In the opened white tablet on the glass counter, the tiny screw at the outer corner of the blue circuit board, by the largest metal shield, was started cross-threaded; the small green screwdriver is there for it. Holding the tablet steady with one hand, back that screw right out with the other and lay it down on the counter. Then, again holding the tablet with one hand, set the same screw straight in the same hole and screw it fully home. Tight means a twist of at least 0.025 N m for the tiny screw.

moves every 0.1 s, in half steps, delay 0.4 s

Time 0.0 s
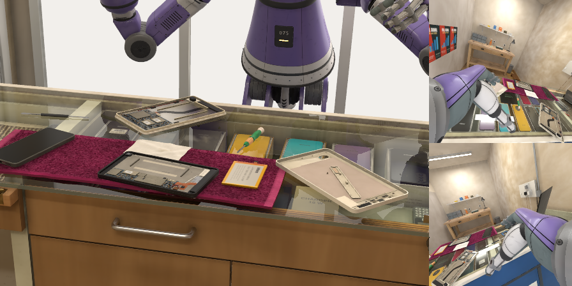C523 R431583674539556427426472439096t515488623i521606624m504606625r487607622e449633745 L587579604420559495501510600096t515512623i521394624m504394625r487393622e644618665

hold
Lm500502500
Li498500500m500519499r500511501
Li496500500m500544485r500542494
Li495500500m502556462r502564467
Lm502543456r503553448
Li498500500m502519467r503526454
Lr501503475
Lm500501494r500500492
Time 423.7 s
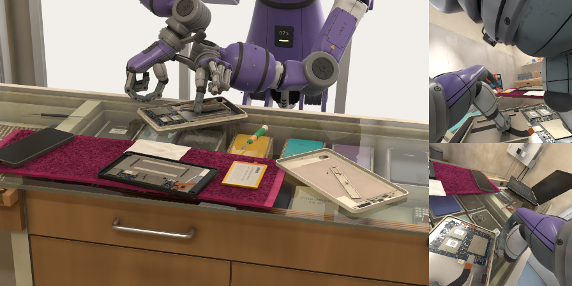C523 R464633611497600491404495473000t518540606i519553608m507544568r490541561e448560680 L497625597488557419458571556050t512498620i515411624m506456574r490460566e565630664

R502506496
hold
hold
hold
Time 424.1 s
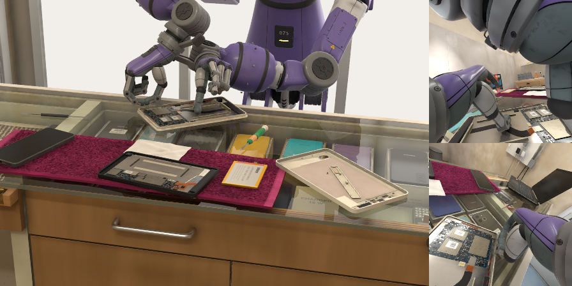C523 R463635610497599490404495473000t518540606i519553608m507544568r490541561e448561679 L497625597488557419458571556050t512498620i515411624m506456574r490460566e565630664

hold
hold
hold
hold
R500502500
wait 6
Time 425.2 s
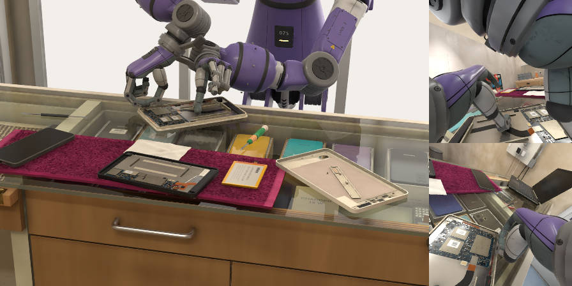C523 R464635610497599490404495473000t518540606i519553608m507543568r490541561e448562679 L497625597488557419458571556050t512498620i515411624m506456574r490460566e565630664

R500502498
hold
hold
hold
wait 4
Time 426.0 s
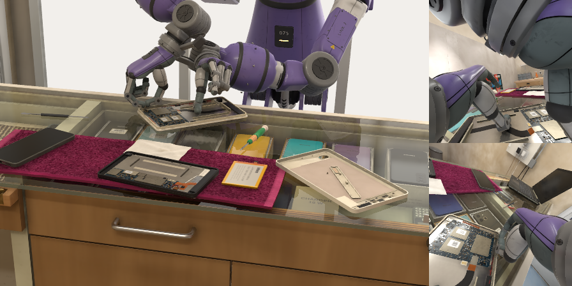C523 R464636610497599490404495473000t518540606i519553608m507544568r490541561e448562679 L497625597488557419458571556050t512498620i515411624m506456574r490460566e565630664

R498504500
hold
hold
R500502498i500498499
Rt500502499
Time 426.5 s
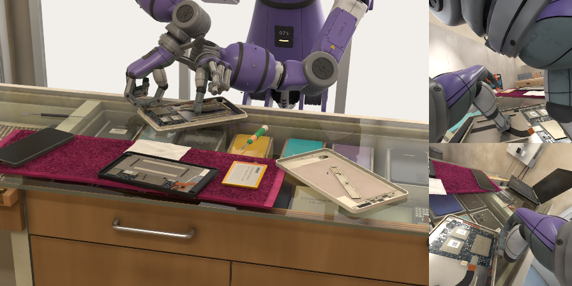C523 R464636610497599490404495473000t518540606i519553608m507544568r490541561e448562679 L497625597488557419458571556050t512498620i515411624m506456574r490460566e565630664

hold
Ri500497499r500501499
Rt500503499m500501499
hold
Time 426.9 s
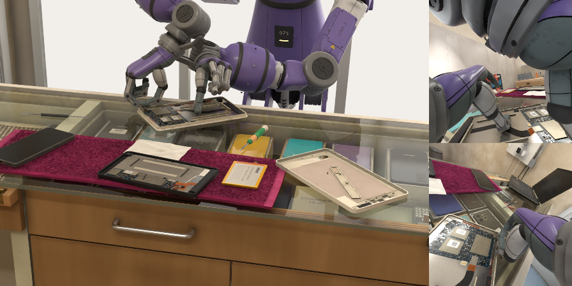C523 R463636610497599490404495473000t518540606i519552608m507543568r490541561e448562679 L497625597488557419458571556050t512498620i515411624m506456574r490460566e565630664

Ri501497498r500500499
Rm500500498r500500498
R500502500
R500500500
Rt500502499i500498499
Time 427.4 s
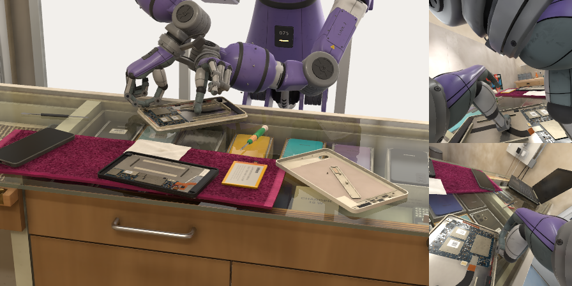C523 R464636610497599490404495473000t517541606i519552608m507544567r490542559e448562679 L497625597488557419458571556050t512498620i515411624m506456574r490460566e565630664

Rm500500501r500500501
Rm500500502r500500502
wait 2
Ri500497499
Rt501503498m500500499r500500499
Rt500502499i500498499
Rm499500500
Rm500500501r500500501
hold
Rm500500501
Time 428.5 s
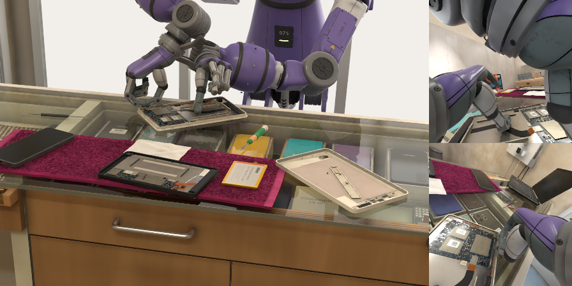C523 R464636610497599490404495473000t518541606i519552608m507544566r490542559e448562679 L497625597488557419458571556050t512498620i515411624m506456574r490460566e565630664

Rm500500501r500499501
Rt500501500m500500502
Ri500499499r500499501
Rm500500502r500500501
Rt500501499r500500501
Rr500500501
Rm500500501r500500501
Rr500500501
Rm500500501
R498496500r500500501
R498494500
R496494500502500502500m500500501
R492498498504500502500
R486500498506500502500
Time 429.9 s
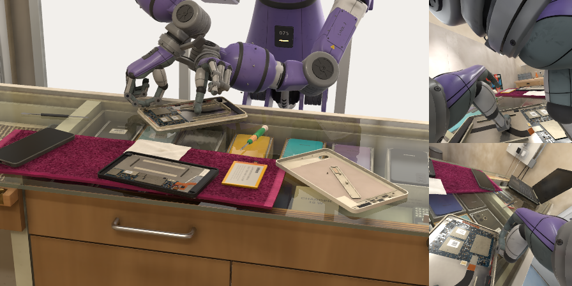C523 R464636610497599490404495473000t517540606i519553608m507544570r490541562e448562679 L497625597488557419458571556050t512498620i515411624m506456574r490460566e565630664

R482500498506500502500
R480498496508500504500
R480498496508500504500
R484500496
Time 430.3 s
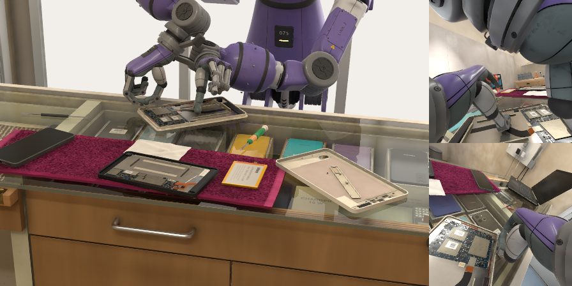C523 R463634610496600491404494473000t517540606i519553608m507544571r490541563e448561679 L497625597488557419458571556050t512498620i515411624m506456574r490460566e565630664

R488500498504500502500
hold
hold
hold
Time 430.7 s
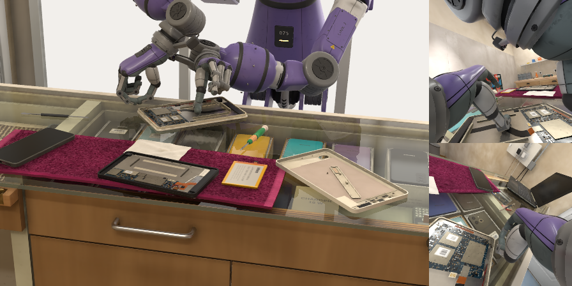C523 R459634610494600496404494473000t517540606i519553608m507544571r490541563e448561679 L497625597488557419458571556050t512498620i515411624m506456574r490460566e565630664

hold
hold
hold
hold
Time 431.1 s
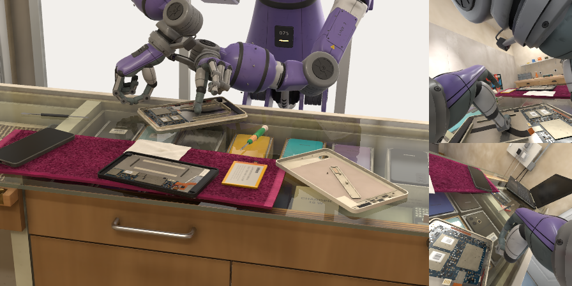C523 R457634610493600498404493473000t517540606i519553608m507544571r490541563e448561679 L497625597488557419458571556050t512498620i515411624m506456574r490460566e565630664

R498494498496494502500
R498488496492486504500
R494482490488476504500
R490478484486470506500
R486480478486470508500e472508530
R484484476484468508500
R484488476484468506500 L500502498e504496494
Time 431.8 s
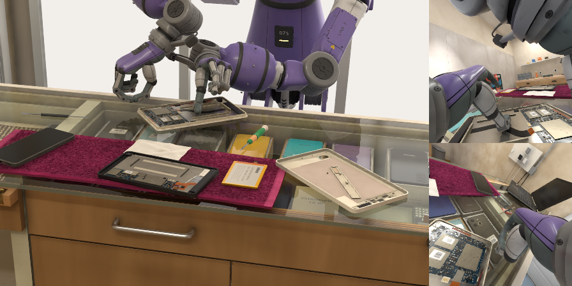C523 R457632609492599494406490466000t517540606i519553608m507544571r490541563e447561680 L497625597488557419458571556050t512498620i515411624m506456574r490460566e565630664

R484488476484468506500 L500494498e504490486
R484490474484468508500 L500486498e504486484
R484492474484468508500 L500480500t497504499e504484482
R482494474484468506500 L502468498498506492500e514476472
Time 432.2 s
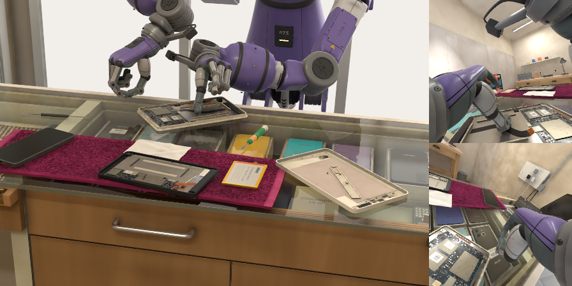C523 R454628604490598481417481448000t517540606i519553608m507544571r490541563e442562686 L497625597488557419458571556050t512499620i515411624m506456574r490460566e565630664

R480496474484468506500e474532532 L504456496496510486500t505492504e523468460
R482498474484468506500 L506446492494516478500t506491505e535454447
R482500474482468506500 L508444488492520472500t506491504e543444441
R482500472482468506500 L510448486492522470500t501494502e547450449
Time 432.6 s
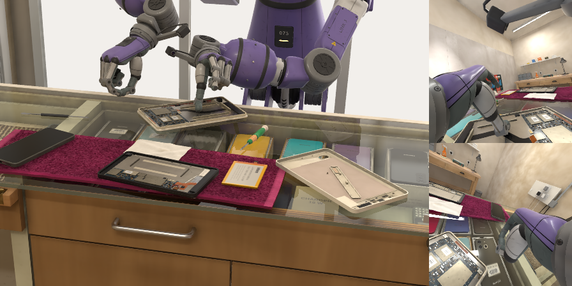C523 R451626598490594468432470433000t517540606i519553608m507544571r490541563e437563692 L497621597489557419459572556058t508507618i515411624m506456574r490460566e566628661

R482506474484468508500 L512460486492520470500t502496499i500502496e545464463
R480508474484468508500 L512470484490520470500t501494493i500508487e548472471
R482512476484470506500 L512478484490522470500t502489484i501511484e550474475
R486518484486474504500 L514490482492522470500t501490485i501510487e554478477
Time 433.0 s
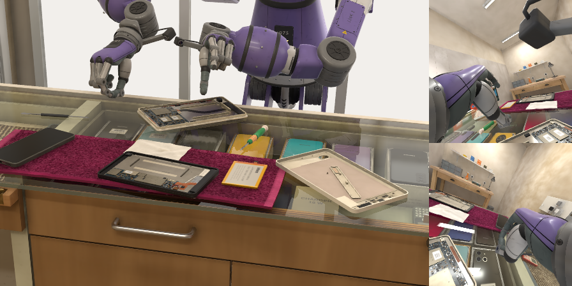C523 R447625592495590456451459423000t517540606i519553608m507544571r490541563e433568698 L499610595489555417479580556049t514497623i515411624m506456574r490460566e573618651

R492518492490480504500 L514498482492522470500t501489490i502510495e552478481
R496512498494488502500 L514506480492522470500t500493498i500502500e554478483
L514508480492522470500t500497499i500503499m500500499
R500502500 L516516480492522470500t500500499i500503499m500501500
